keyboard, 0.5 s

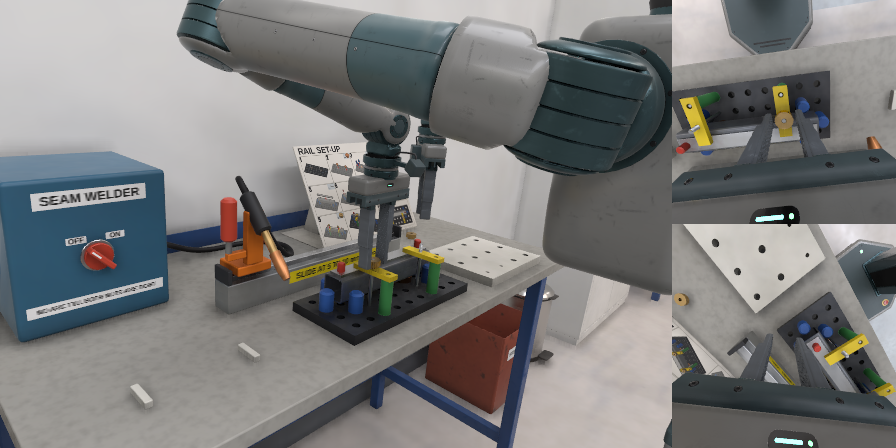R 230 287 1120, 0 100 0, -1 0 -100, 38. L 93 325 873, 0 100 0, -70 0 -72, 39. Base. Camera 444, 2 28 96, 100 -6 0

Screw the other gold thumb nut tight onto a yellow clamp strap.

L> a1 r1 q59
